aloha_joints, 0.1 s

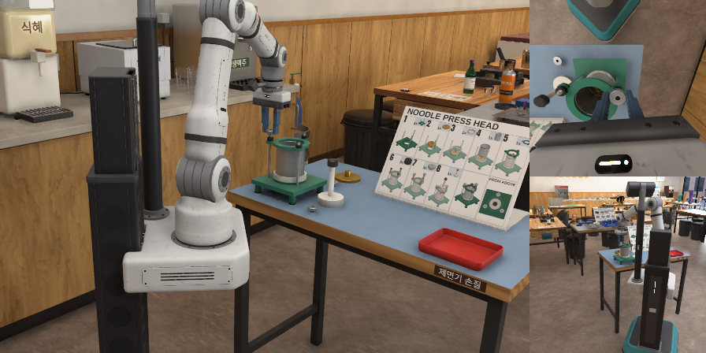R joints -61 9 110 0 61 -166, 270 388 202, 0 0 -100, -73 68 0, 29. Torso joints 392. Base. Camera 49 -1415 656, 11 94 -32, 99 -11 3
[-1.073, 0.155, 1.920, 0.003, 1.070, -2.895, 0.26, 0.392, 0.000, 0.000, 0.000]

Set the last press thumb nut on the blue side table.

[-1.067, 0.144, 1.911, 0.003, 1.090, -2.883, 0.00, 0.392, 0.000, 0.000, 0.000]
